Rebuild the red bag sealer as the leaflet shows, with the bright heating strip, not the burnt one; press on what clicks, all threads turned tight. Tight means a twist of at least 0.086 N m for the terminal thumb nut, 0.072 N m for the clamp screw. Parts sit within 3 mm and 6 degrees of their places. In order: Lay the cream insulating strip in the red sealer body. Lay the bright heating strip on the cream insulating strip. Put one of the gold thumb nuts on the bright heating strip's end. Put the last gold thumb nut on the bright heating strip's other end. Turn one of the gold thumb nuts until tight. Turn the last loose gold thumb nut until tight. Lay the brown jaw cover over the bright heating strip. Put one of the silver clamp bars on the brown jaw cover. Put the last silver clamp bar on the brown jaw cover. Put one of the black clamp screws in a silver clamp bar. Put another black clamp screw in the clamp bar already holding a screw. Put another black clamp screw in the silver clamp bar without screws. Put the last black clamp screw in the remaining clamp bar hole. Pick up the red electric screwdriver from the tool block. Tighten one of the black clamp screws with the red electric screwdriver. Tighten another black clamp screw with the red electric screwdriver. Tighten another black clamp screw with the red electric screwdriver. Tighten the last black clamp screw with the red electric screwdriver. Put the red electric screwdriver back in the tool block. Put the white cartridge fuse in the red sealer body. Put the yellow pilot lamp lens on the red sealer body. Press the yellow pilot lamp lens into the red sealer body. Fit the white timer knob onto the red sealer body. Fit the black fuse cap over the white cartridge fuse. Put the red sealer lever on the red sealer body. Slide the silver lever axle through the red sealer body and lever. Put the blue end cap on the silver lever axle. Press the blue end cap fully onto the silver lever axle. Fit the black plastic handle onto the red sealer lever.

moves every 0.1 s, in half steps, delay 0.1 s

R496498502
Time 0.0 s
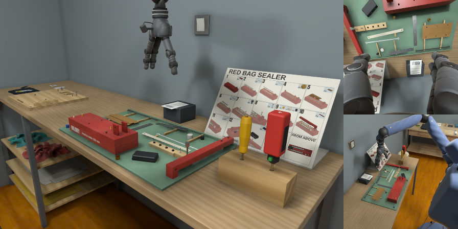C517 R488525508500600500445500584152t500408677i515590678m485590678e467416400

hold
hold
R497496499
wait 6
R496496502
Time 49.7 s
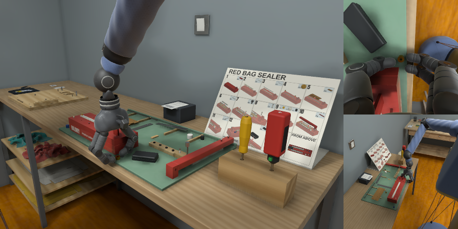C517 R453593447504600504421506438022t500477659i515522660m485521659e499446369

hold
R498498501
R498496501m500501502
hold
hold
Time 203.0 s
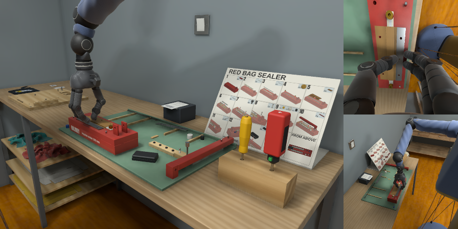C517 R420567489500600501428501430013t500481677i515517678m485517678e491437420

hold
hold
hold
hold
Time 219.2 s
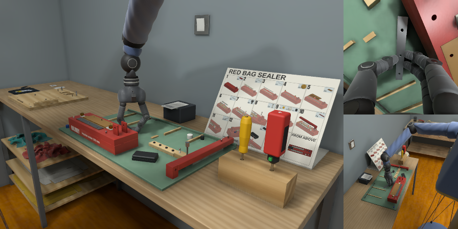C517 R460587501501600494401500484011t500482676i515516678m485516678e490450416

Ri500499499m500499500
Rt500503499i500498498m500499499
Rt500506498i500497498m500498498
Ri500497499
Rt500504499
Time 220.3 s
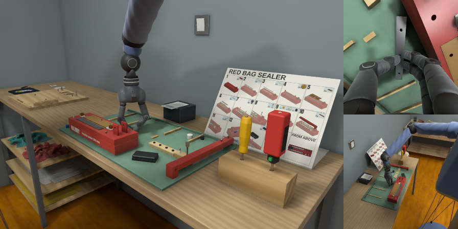C517 R460587501501600494401500484001t500487675i515511677m485512677e490450416

R498494501
R498490501
R499484503
R503478507
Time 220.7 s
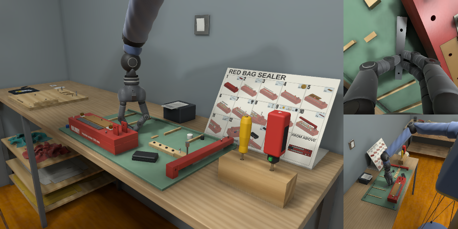C517 R460585501501600494401500484001t500487675i515511677m485511676e490449416

R507472510
R509462511
R508454512499498498500
R495452504500494500500
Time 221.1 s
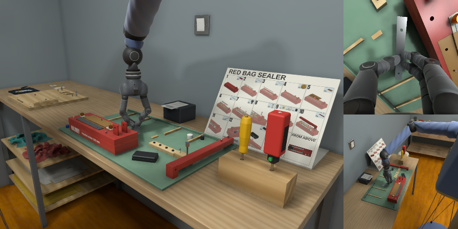C517 R462578504501600495401500484001t500487675i515511677m485511676e491444416

R479452496501486502500e505470498
R456456489503472501500e505468498
R433464482503460503500e504476498
R419472477503454503500e504480498
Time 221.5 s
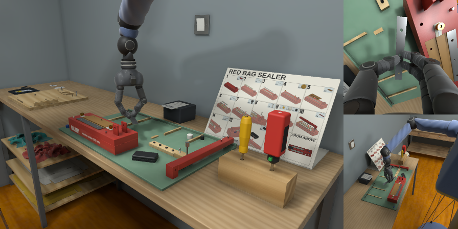C517 R454570501501600496407499465001t500487675i515511677m485511676e492438415

R418472480503452503500
R418478480503454503500
R428486482503460503500
R450502487503472501500
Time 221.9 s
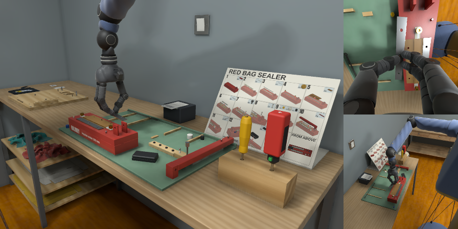C517 R437565497500600500424500436001t500487675i515511677m485511676e492435417

R473518493501484502500
R489516496
R496504500500498500500
hold
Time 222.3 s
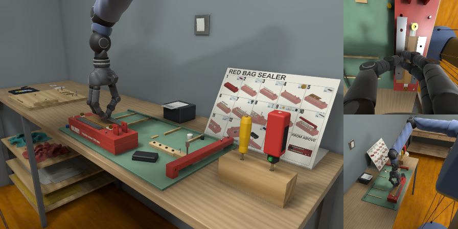C517 R434568496500600500429500430001t500487675i515511677m485511676e492437417

R496498502500500500500
hold
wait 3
R488498508
R479502516
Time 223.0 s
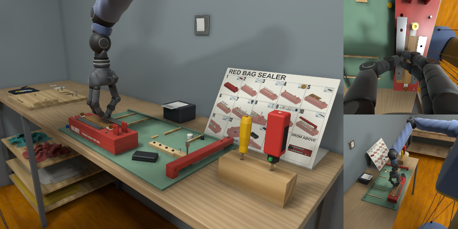C517 R434568496500600500429500430001t500487675i515511677m485511676e492437418

R474504520
R473502519
R475502518
R477502517
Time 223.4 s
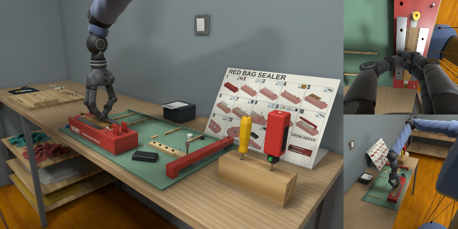C517 R429570500500600500429500430001t500487675i515511677m485511676e489439423

R485502511
R493504503
hold
hold
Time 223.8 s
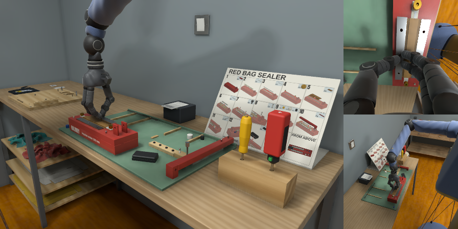C517 R426571502500600500429500430001t500487675i515511677m485511676e488440425

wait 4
R498498501
R498500501
R498502501e496500506
R496504502
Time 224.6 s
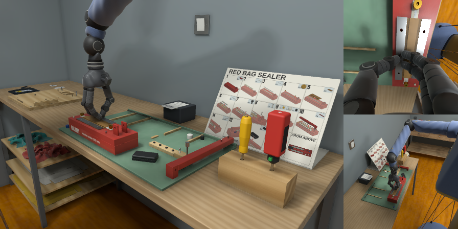C517 R427571502500600500429500430001t500487675i515511677m485511676e488440426

R496504502
R497504499
hold
hold
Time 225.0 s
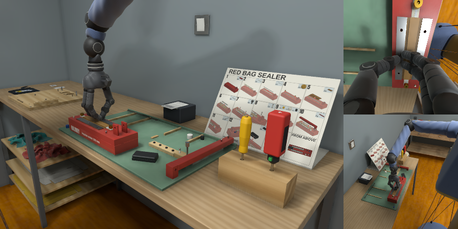C517 R427573502500600500429500430001t500487675i515511677m485511676e488441426

R496498502
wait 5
Rm500499500
Rt500499500i500501500m500502500
R498496501t500496502i500505501m500504502
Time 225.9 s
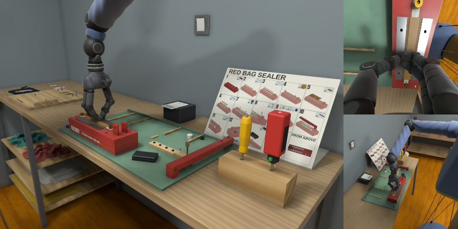C517 R427573502500600500429500430001t500487675i515511677m485511676e488441426

R498490501t500495502i500506501m500505502
R498470501
R498442501
R497442499
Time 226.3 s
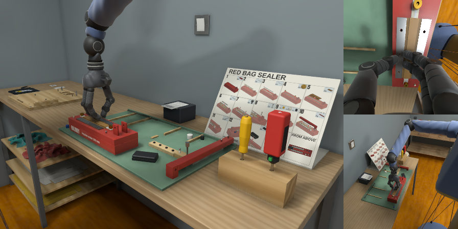C517 R427568502500600501429500430010t500483677i515516678m485515678e489437425

R497470499m500501500
R496494502
hold
hold
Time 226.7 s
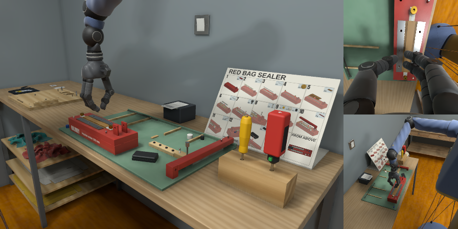C517 R426563502500600501429500430012t500482677i515517678m485516678e489435425

Rt500496501i500504501m500504501
Rt500478507i500521506m500521506
Rt500452507i500542506m500544506
Rt500441501i500561501m500563500
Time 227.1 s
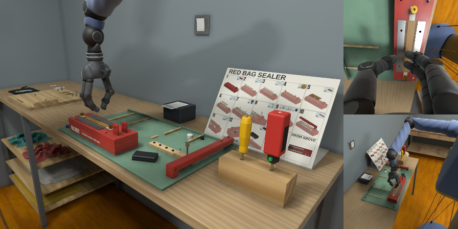C517 R427563502500600500429500430035t500470681i515528682m485527682e489435425

Rt500450495i500550496m500550496
Rt500471493i500536493m500535493
Rt500483494
hold
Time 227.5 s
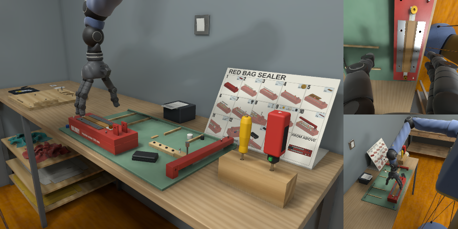C517 R427563502500600500429500430150t500413679i515586680m485586680e489435425

hold
Rt500499500
R497490499t500510501i500492500m500492500
R497476499t500514501i500488500m500488500
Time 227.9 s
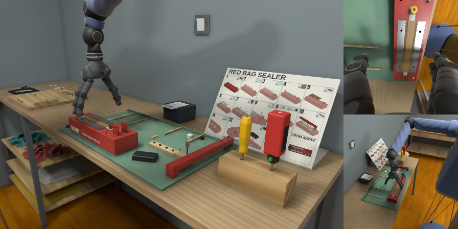C517 R427563502500600500429500430152t500407676i515590678m485590678e489434425

R504470498t500512500i500489500
R514474492499498498500t500508499i500490499m500491499
R522484486t500506499i500489499m500490499e512478477
R526490484500498500500t500506500i500489500m500490500e512482473
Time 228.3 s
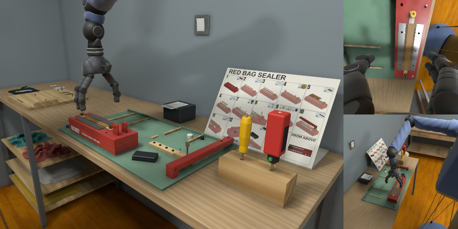C517 R429558500501600501429501429130t500423677i515575678m485576678e491430422

R528492485500496500500t500506500i500488500m500489500e511492471
R527494486t500507500i500487500m500488500
R526496484500498500500t500508500i500488500m500489500
R526496484500498500500t500508500i500488500m500489500
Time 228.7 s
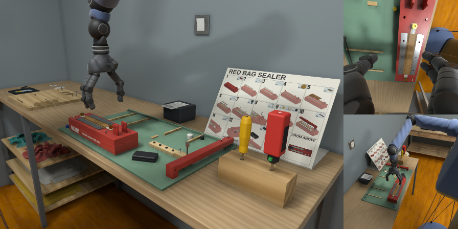C517 R435556497500600501431501428107t500431677i515560678m485562678e493428416

R526496484500496500500t500508500i500488499m500488500
R526498484t500508500i500488495m500488499
R528498483501498497500t500509500i500488489m500488493
R528498485501498497500t500510500i500486484m500488487
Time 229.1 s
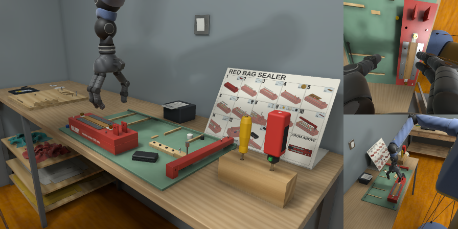C517 R442556493500600501432501426084t500440677i515545675m485548678e495427409

R528498485500496500500t500510500i500489487m500488484
R526498484500496500500t500511494i500490492m500489488
R526498484t500512489i500490498m500490494
R528498483502498499500t500512484i500488499m500490498
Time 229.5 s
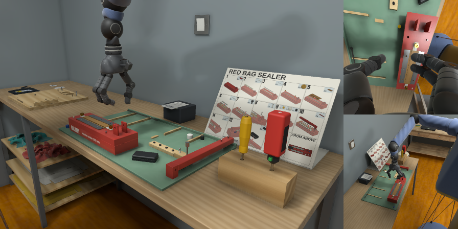C517 R448556490501600501434501425055t500453674i515531660m485532661e497426403

R528496483t500512487i500489500m500487500e507488471
R528496483499498498500t500509492i500495500m500489500e506488475
R528496485499496498500t500507497i500496500m500495500
R527498486500496500500t500506499m500497499
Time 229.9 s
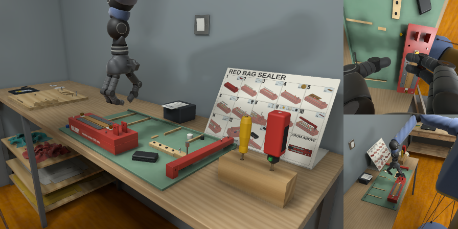C517 R455556486501600502436502424029t500468659i515520660m485519660e498424397

R527498486t500505500
R528498483500498500500t500508500m500499500
R528498483501496497500m500499500
R528498483t500506500
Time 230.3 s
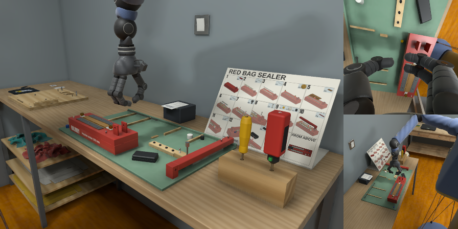C517 R462556483501600502437502422020t500475659i515518660m485518660e500424391

R526498484500498500500t500501500
R526498484500496500500t500502499i500497499m500498499
R528498483t500502500i500499500m500500501
R528500483t500503499i500498499m500498499
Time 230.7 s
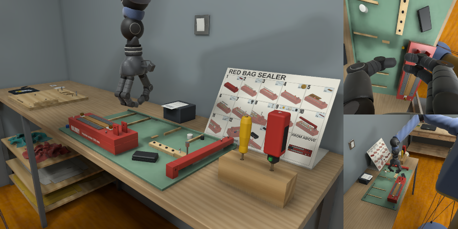C517 R468556479502600503439503421015t500479658i515517660m485517660e500423385

R527504486502498499500t500502500i500501500m500501500e502500475
R525508487502496499500e504500480
R525512487t500500501
R522516486499498498500
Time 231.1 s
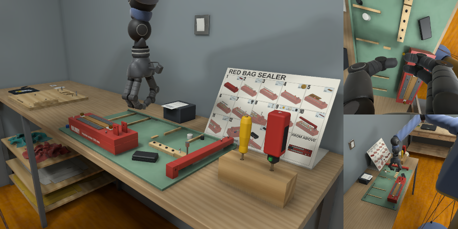C517 R475558476502600503441503420013t500481658i515517660m485517660e501423381

R518520487499496498500
R514524492
R510528493502498499500
R506528495502498499500
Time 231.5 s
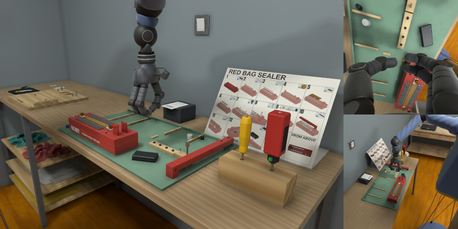C517 R480564473502600503443504418014t500481659i515517660m485518660e501426379

R505530496502496499500
R502530499
R499532498499498498500
R497530499499498498500
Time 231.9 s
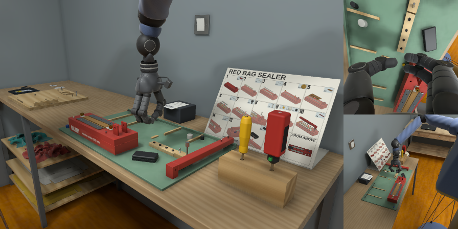C517 R481571473502600504444504417014t500481659i515517660m485518660e501431379

R496530502502498499500
R496532502502496499500e499516503
R497532499
R497530499501498497500
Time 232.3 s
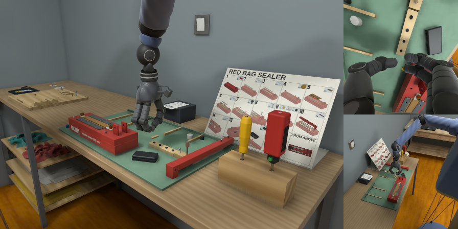C517 R481578473502600504446505416014t500481659i515517660m485518660e500435381

R498530501502498499500
R498530501500498500500
R496522500
R496508500
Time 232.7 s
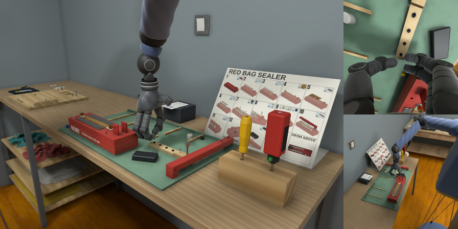C517 R481586473502600504447505415014t500481659i515517660m485518660e499439382

hold
R498498501
R498498501
hold
hold
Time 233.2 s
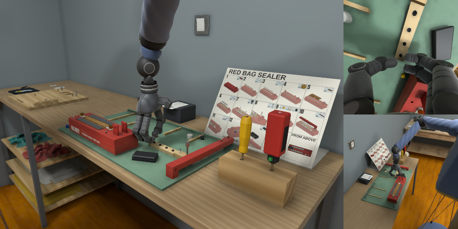C517 R481586473503600504447505415014t500481659i515517660m485518660e499439382

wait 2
R498506501
R501516502
R500516500502498499500
R498512501
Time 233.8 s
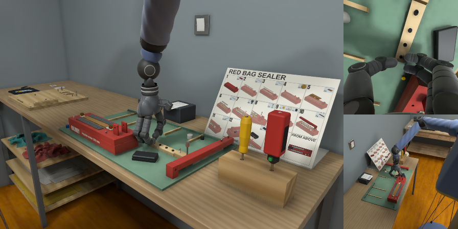C517 R481589473503600505448505415014t500481659i515517660m485518660e499441382

hold
hold
Ri500501501
hold
Ri500501502
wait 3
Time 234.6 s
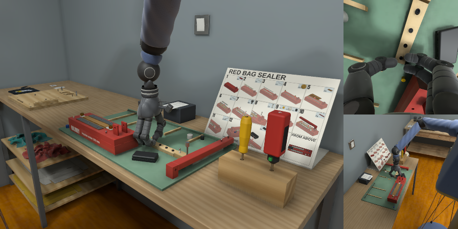C517 R481590473503600505448506415014t500481659i515517660m485518660e499442382

Rt500505500i500497501m500496500
Ri500495501
Rt500505499i500495500m500495500
Rt500504500i500495500m500495500
Rt500503500i500495500m500495500
